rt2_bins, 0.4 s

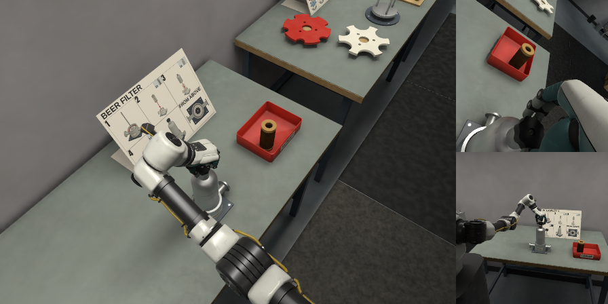R 582 -486 1092, 0 0 -100, -28 -96 1, 34, tips 8 22 124, 25 69 125, 7 72 126, -10 43 56, -22 42 51. Base. Camera 238 -61 1911, 30 -50 -81, -86 -50 -1

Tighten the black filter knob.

0 129 128 139 128 128 128 132 116 95 136 131 146 132 130 147 133 128 128 129 128 128 129 128 128 128
